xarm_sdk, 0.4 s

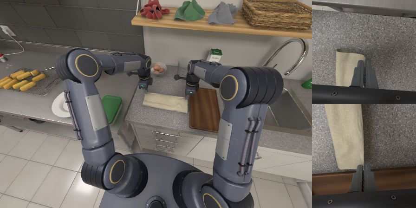R 538 -86 75, -1 -1 -100, 100 0 -1, 2. L 538 182 74, 0 0 -100, 100 0 0, 2. Base. Head 11 54. Camera 46 15 635, 58 12 -81, 20 -98 0
right.set_servo_cartesian([537.8, -86.4, 75.2, -179.4, 0.3, 90.2])
right.set_gripper_position(17)
left.set_servo_cartesian([537.5, 181.6, 73.6, -179.9, 0.2, 90.2])
left.set_gripper_position(16)
base.move(0.0, 0.0, 0.0)
head.move(11.4, 53.7)

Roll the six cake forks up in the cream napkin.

right.set_servo_cartesian([559.1, -86.4, 39.3, -179.7, 0.3, 90.2])
right.set_gripper_position(30)
left.set_servo_cartesian([557.9, 182.5, 37.6, -180.2, 0.1, 90.3])
left.set_gripper_position(32)
base.move(0.1, 0.2, 0.0)
